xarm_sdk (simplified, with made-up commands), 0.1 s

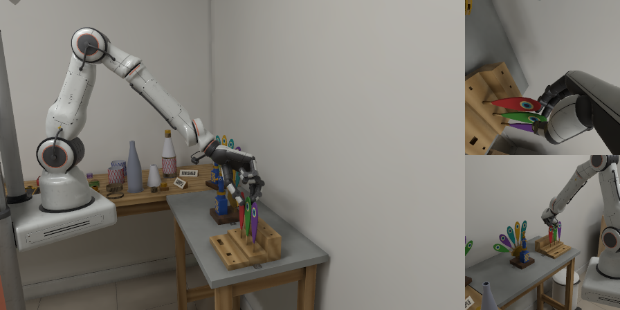R 496 -425 194, -22 -60 -77, 94 -34 1, 16, tips 21 47 177, 34 85 178, 9 85 178, -14 57 94, -30 55 84. Base. Camera -216 -1137 578, 66 72 -23, 74 -67 0
arm.set_servo_cartesian([496.2, -424.5, 194.4, 179.5, 40.0, 69.5])
arm.set_gripper_position(102)
arm.move_thumb(21.2, 47.4, 176.9)
arm.move_index(34.0, 85.3, 177.7)
arm.move_middle(9.3, 84.8, 177.8)
arm.move_ring(-13.9, 56.9, 93.6)
arm.move_little(-30.2, 55.5, 84.4)
base.move(0.0, 0.0, 0.0)

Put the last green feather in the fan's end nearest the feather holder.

arm.set_servo_cartesian([495.3, -427.7, 172.6, 179.4, 40.0, 69.5])
arm.set_gripper_position(101)
arm.move_thumb(21.3, 47.4, 176.9)
arm.move_index(34.0, 84.5, 177.7)
arm.move_ring(-13.9, 57.1, 93.7)
arm.move_little(-30.5, 55.5, 84.2)
